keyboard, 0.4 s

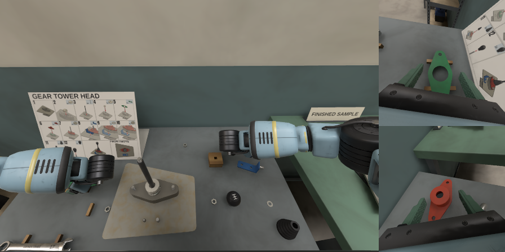R 277 513 382, 68 62 39, 50 0 -87, 80. L -422 533 237, -75 65 13, 17 -1 99, 88. Base. Head 0 46. Camera 1336, 0 72 70, 100 0 0

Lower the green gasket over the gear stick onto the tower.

L> a7 f16 w2
